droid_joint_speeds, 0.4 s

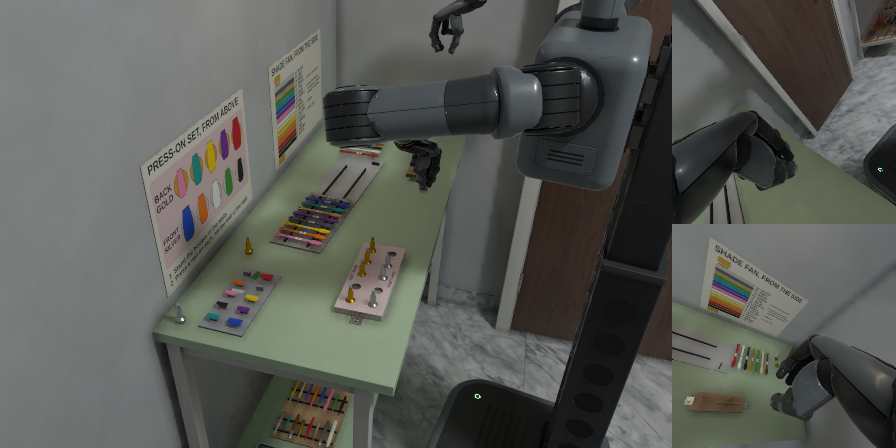R joints 77 132 -79 121 -84 51 -155, 437 -424 352, -1 0 -100, 97 -25 -1, 22, tips 17 28 124, 25 66 125, 6 66 124, -13 40 66. L joints 76 43 -96 123 78 -32 -10, 358 -91 118, -1 -1 -100, 23 97 -1, 2, tips 17 -36 123, 24 -54 124, 6 -56 125, -13 -42 57. Torso joints 739. Base. Camera -6 1107 790, 38 -75 -54, -89 -45 0

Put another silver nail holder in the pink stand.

[0.00, 0.00, -0.01, 0.00, 0.00, -0.01, -0.01, 0.77, 0.000, 0.000, 0.000, 0.000, 0.000, 0.000, 0.000, 0.000, 0.000, 0.000, 0.000, 0.000, -0.07, 0.88, -0.04, 0.39, 0.63, 0.04, -0.92, 1.00, 0.000, 0.000, 0.000, 0.000, 0.000, 0.000, 0.000, 0.000, 0.000, 0.000, 0.000, 0.000, 0.003, 0.000, 0.000, 0.000]
